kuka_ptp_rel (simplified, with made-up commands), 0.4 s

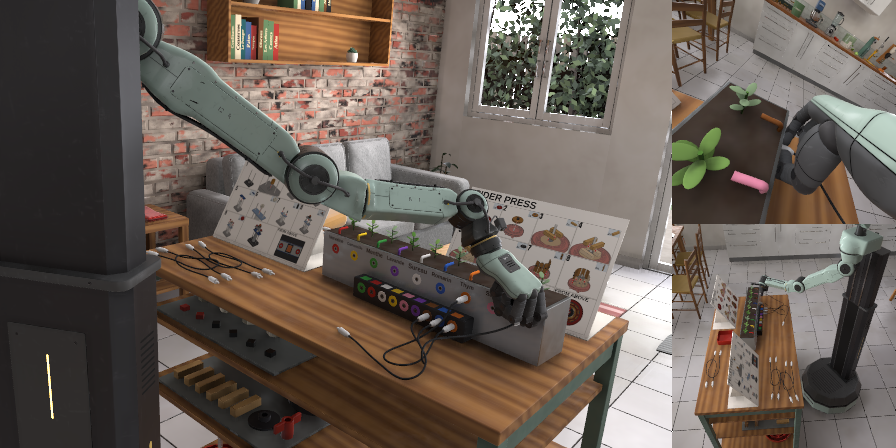R joints 65 47 38 -34 -64 78, 314 -726 937, 10 -10 -99, -65 -76 1, 1, tips 19 41 129, 25 67 132, 8 54 76, -13 52 67. Torso joints 767. Base. Camera -909 -567 1468, 94 18 -28, 20 -98 5

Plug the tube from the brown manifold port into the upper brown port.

PTP_REL {A1 -0.01, A2 0.02, A3 -0.05, A4 -0.02, A5 0.01, A6 0.03}
GRIP(6.1)
SET_thumb({thumb_x -0.8, thumb_y -5.0, thumb_z 0.2})
SET_index({index_x -1.1, index_y 4.7, index_z 0.1})
SET_base({forward -0.2, left 0.0, turn_left -0.05})
